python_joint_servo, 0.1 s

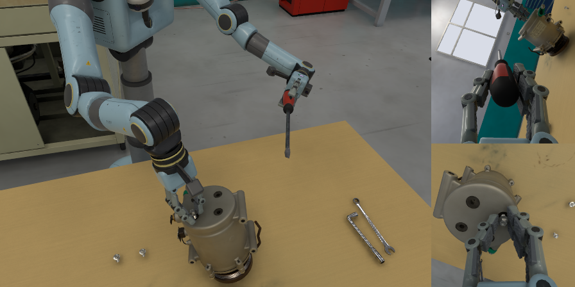R joints 49 38 62 34 -99 -168, 594 -547 230, 27 4 -96, -45 -88 -17, 14. L joints 55 -9 21 97 -78 -4, 638 -83 253, 11 -98 14, -22 -17 -96, 30. Torso joints 461. Camera 851 -938 824, -35 67 -65, 88 47 1
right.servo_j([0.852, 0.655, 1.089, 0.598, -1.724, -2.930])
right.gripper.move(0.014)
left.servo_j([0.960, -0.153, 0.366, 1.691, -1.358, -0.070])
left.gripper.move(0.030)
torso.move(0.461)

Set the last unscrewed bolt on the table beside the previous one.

right.servo_j([0.851, 0.658, 1.095, 0.601, -1.730, -2.923])
right.gripper.move(0.010)
left.servo_j([0.958, -0.154, 0.370, 1.692, -1.359, -0.070])
left.gripper.move(0.001)
